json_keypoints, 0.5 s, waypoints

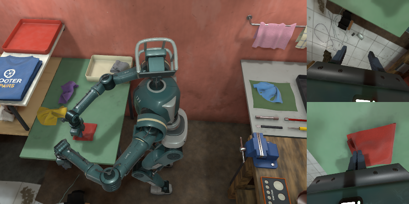R 508 103 835, 0 -1 -100, -3 -100 1, 2. L 458 361 942, 0 0 -100, -98 -18 0, 66. Base. Camera -42 918 2274, 6 -61 -79, -100 -8 -1
{"right": {"points": [508.2, 103.9, 954.7, 508.4, 114.4, 834.6, 507.8, 92.0, 834.7]}, "left": {"points": [457.4, 361.5, 1062.1, 415.4, 353.9, 942.0, 500.1, 369.0, 942.3]}, "base": [0.0, 0.0, 0.000]}

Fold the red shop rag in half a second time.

{"right": {"points": [506.7, 110.4, 942.5, 508.1, 127.2, 822.4, 506.9, 92.0, 822.6]}, "base": [-0.2, -0.1, 0.000]}
